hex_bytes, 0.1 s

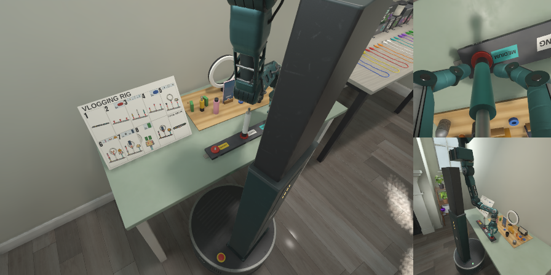R 341 762 822, -1 100 0, -96 -1 28, 38, tips 0 -27 152, 24 14 152, -23 14 152. Base. Camera 846, 0 76 65, 100 0 0

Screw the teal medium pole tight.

8008008008067FD592DB08007F27FA800800800800800800800800800
